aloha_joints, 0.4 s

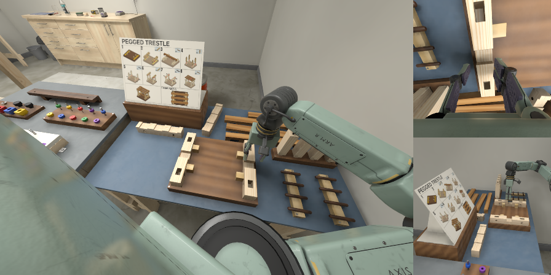R joints 59 97 -76 129 -76 96 -123, 581 40 119, 0 0 -100, -25 97 0, 49. Torso joints 607. Base. Head 31 49. Camera 223 41 574, 56 34 -75, 52 -85 0
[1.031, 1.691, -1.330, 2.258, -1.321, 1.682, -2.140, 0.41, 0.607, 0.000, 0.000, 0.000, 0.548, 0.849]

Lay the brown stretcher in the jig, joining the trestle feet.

[0.945, 1.758, -1.379, 2.023, -1.316, 1.659, -1.774, 0.38, 0.607, 0.000, 0.000, 0.000, 0.547, 0.849]
